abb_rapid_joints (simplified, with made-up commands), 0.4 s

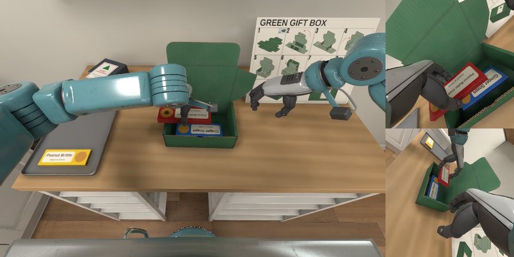R joints 50 56 -37 120 75 -75 -14, 451 -214 151, 13 -7 -99, 48 88 0, 50, tips 16 14 124, 21 79 125, 4 79 125. L joints 77 20 -82 111 37 -93 82, 475 23 109, 1 0 -100, -100 4 -1, 52, tips 15 -10 124, 21 -77 125, 4 -78 125. Torso joints 344. Base. Head 0 54. Camera 129 0 510, 58 0 -81, 0 -100 0
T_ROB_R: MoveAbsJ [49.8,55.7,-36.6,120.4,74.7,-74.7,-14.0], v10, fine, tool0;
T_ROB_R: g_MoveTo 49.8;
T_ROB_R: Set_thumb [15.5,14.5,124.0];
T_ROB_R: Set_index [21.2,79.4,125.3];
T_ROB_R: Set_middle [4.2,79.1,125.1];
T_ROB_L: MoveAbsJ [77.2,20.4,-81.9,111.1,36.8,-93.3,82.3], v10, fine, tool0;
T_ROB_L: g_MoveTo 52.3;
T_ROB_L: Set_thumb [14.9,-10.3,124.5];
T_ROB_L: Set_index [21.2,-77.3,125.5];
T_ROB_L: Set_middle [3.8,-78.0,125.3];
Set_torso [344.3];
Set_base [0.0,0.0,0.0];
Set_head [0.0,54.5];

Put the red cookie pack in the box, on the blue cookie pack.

T_ROB_R: MoveAbsJ [49.6,55.6,-36.7,120.3,74.6,-74.5,-14.1], v10, fine, tool0;
T_ROB_R: g_MoveTo 49.6;
T_ROB_R: Set_index [21.1,79.2,125.3];
T_ROB_R: Set_middle [4.2,79.9,125.1];
T_ROB_L: MoveAbsJ [77.5,11.1,-82.8,103.1,35.4,-94.1,83.5], v150, fine, tool0;
T_ROB_L: g_MoveTo 37.8;
T_ROB_L: Set_thumb [15.8,-27.7,122.5];
T_ROB_L: Set_index [20.9,-66.6,123.5];
T_ROB_L: Set_middle [3.9,-72.1,124.2];
Set_torso [345.2];
